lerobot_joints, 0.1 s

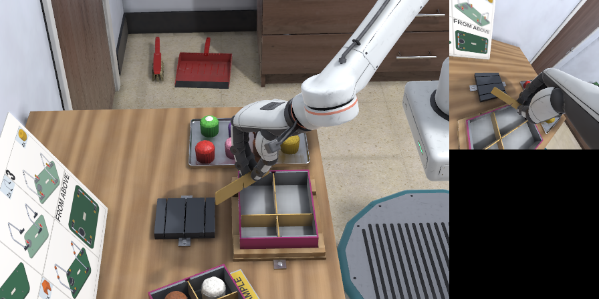R joints -45 24 97 -69 82 91, 575 290 112, 7 -6 -100, 66 -75 9, 0, tips 21 57 176, 33 74 178, 9 74 178, -14 60 80, -31 60 73. Torso joints 416. Camera 620 1340 1051, 1 -76 -64, -100 1 -2
{"j1.pos": -44.7, "j2.pos": 23.7, "j3.pos": 96.7, "j4.pos": -69.2, "j5.pos": 82.0, "j6.pos": 90.8, "grip.pos": 0, "thumb_x.pos": 21.4, "thumb_y.pos": 56.7, "thumb_z.pos": 175.6, "index_x.pos": 32.9, "index_y.pos": 74.3, "index_z.pos": 177.6, "middle_x.pos": 8.9, "middle_y.pos": 74.1, "middle_z.pos": 177.6, "ring_x.pos": -14.2, "ring_y.pos": 60.0, "ring_z.pos": 80.0, "little_x.pos": -31.2, "little_y.pos": 59.7, "little_z.pos": 72.6, "t1.pos": 416.3}

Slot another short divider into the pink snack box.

{"j1.pos": -46.7, "j2.pos": 27.2, "j3.pos": 91.8, "j4.pos": -69.3, "j5.pos": 96.9, "j6.pos": 93.9, "grip.pos": 0, "thumb_x.pos": 24.6, "thumb_y.pos": 78.6, "thumb_z.pos": 167.6, "index_x.pos": 30.2, "index_y.pos": 62.5, "index_z.pos": 172.8, "middle_x.pos": 7.9, "middle_y.pos": 63.2, "middle_z.pos": 172.3, "ring_x.pos": -15.1, "ring_y.pos": 61.4, "ring_z.pos": 79.2, "little_x.pos": -30.7, "little_y.pos": 59.7, "little_z.pos": 72.5, "t1.pos": 416.2}
